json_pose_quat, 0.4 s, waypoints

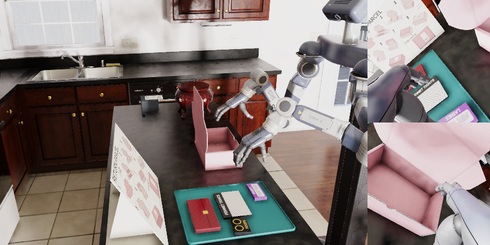R 442 -196 142, 0 0 -100, 100 -7 0, 96, tips 15 -36 106, 21 130 107, 4 130 108, -13 131 105, -31 125 83. L 503 202 142, 0 0 -100, -100 8 0, 91, tips 15 7 124, 21 -97 127, 4 -101 126, -13 -102 122, -27 -98 106. Base. Camera 926 1277 750, -15 -92 -37, -99 17 -2
{"right": {"position": [0.442, -0.196, 0.142], "rotation": [0.002, -0.731, -0.682, -0.001], "gripper": 0.096, "thumb": [0.015, -0.036, 0.106], "index": [0.021, 0.130, 0.107], "middle": [0.004, 0.130, 0.108], "ring": [-0.013, 0.131, 0.105], "little": [-0.031, 0.125, 0.083]}, "left": {"position": [0.503, 0.202, 0.142], "rotation": [0.000, 0.679, -0.735, 0.001], "gripper": 0.091, "thumb": [0.015, 0.007, 0.124], "index": [0.021, -0.097, 0.127], "middle": [0.004, -0.101, 0.126], "ring": [-0.013, -0.102, 0.122], "little": [-0.027, -0.098, 0.106]}, "base": [0.000, 0.000, 0.000]}

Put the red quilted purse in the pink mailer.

{"right": {"position": [0.443, -0.195, 0.142], "rotation": [0.001, -0.731, -0.682, -0.001], "thumb": [0.015, -0.037, 0.106], "index": [0.021, 0.130, 0.108], "middle": [0.004, 0.130, 0.109], "ring": [-0.012, 0.131, 0.105], "little": [-0.030, 0.125, 0.083]}, "left": {"position": [0.502, 0.203, 0.143], "rotation": [0.001, 0.678, -0.735, 0.001], "gripper": 0.092, "thumb": [0.015, 0.007, 0.125], "index": [0.021, -0.101, 0.125], "little": [-0.028, -0.101, 0.104]}, "base": [0.026, 0.110, 0.034]}
